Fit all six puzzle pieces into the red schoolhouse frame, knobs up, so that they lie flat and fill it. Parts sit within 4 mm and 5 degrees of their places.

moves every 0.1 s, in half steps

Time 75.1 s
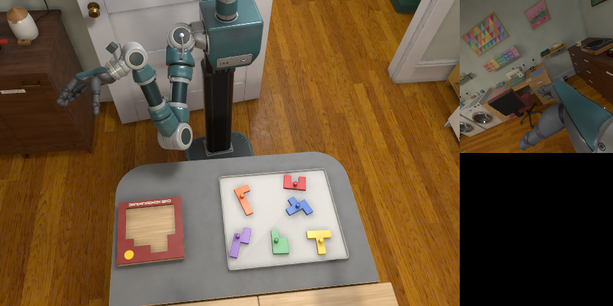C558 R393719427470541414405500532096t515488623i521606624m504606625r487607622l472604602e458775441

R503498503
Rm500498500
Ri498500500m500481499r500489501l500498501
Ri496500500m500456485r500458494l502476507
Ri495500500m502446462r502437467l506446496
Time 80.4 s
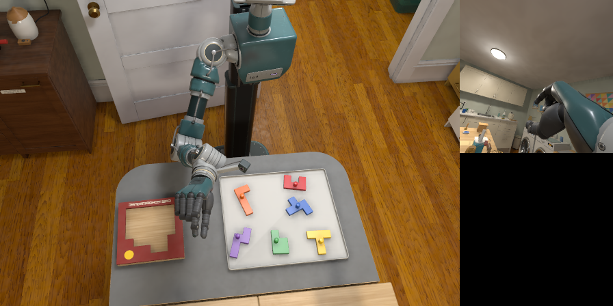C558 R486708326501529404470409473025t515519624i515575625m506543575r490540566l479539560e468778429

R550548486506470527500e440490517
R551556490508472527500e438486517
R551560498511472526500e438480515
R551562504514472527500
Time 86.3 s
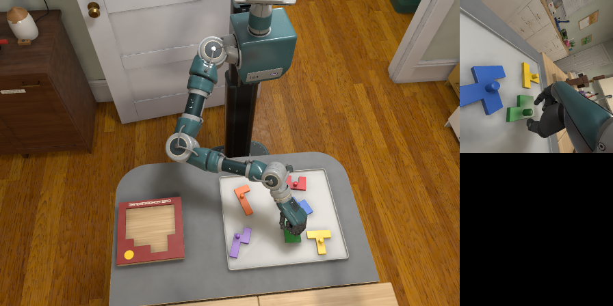C558 R557807365487593466584493447019t515524624i516571625m506543575r490540566l479539560e467769424

R503516503t500504500i500496500
R501512502
R501506502t499504500i499496500
Ri499496500
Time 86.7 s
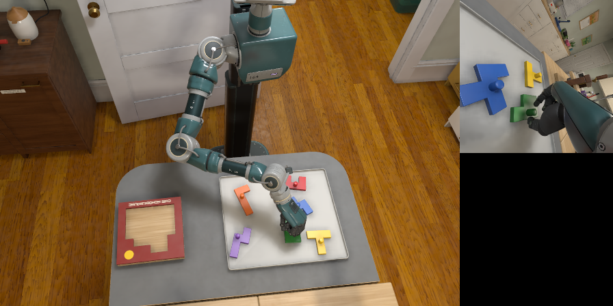C558 R558809365487593466584493447012t515528624i515567625m506543575r490540566l479539560e467770425

Rt500504500i500496500
Rt500504500i500495500
Rt500504500i500495500
Rt500504500i500495500
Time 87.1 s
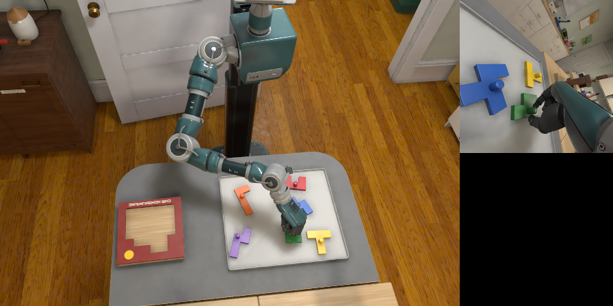C558 R558809365487593466584493447005t515533624i515561625m506543575r490540566l479539560e467770425

Rt500504500i500495500
Rt500504500i500495500
Rt500504500i501495500
Rt500505500i501494500
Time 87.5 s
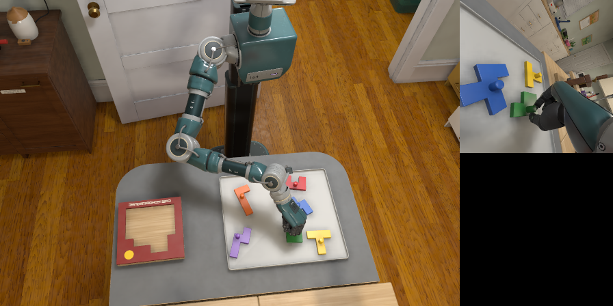C558 R558809365487593466584493447000t515537624i516556626m506543575r490540566l479539560e467770425

Rt500505500i501495500
Rt500505500
R501484502t500503499i500495498m500500499l500500499
R501462502t501505498i501493498m500500497r500500498l500500498
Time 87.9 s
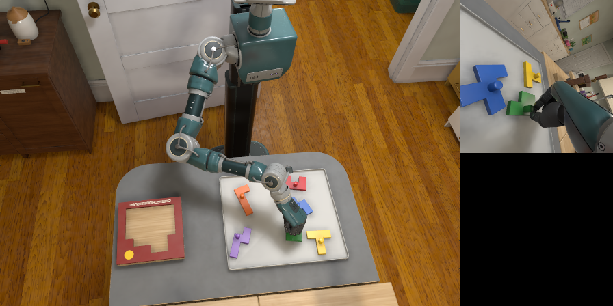C558 R557807365487593466584493447000t515540625i517552626m506543574r490540566l479539560e467770425

R487440504r500500497l501500497
R464430504500498500500m500500497r500500497e463462494
R435436504m500500497r500500497l500501498e437460505
R407456503500498500500r500501498l500501498
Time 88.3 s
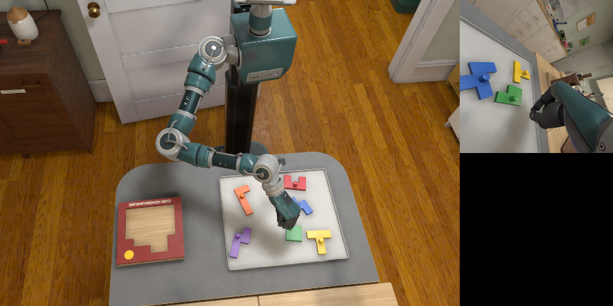C558 R548794366488593466585492448000t515540624i517551626m506543570r490540562l479540556e459763424

R391476506m500500498
R387490505502498499500r499501499
R389496504502496499500
R389498504
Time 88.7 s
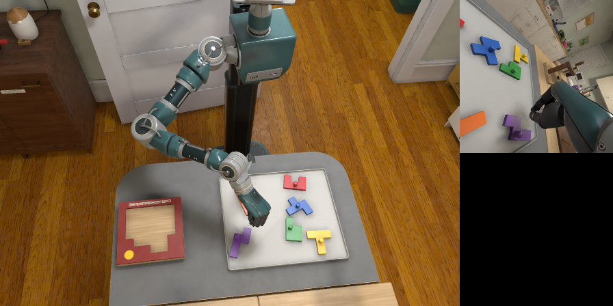C558 R523791366489593466586492450000t515540624i517551625m506543568r490541561l479540555e439758434

R389500504501498502500
R389500504502498501500
R389500504502496499500t500505498i500496498
R387500505t500504498
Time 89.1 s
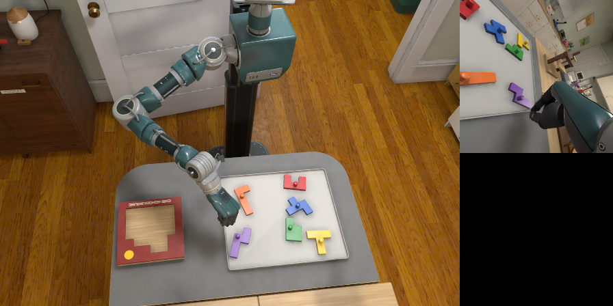C558 R499791366489593466587492451000t515539624i517550625m506543568r490541561l479540555e424750447

R387500505500498500500t500504499i500498499
R387500505502498499500i501500500m500500501r500500501l500500501
R389500504502496499500m500500502
R389500504t500504499i500501500m500500503r500500502l500499502
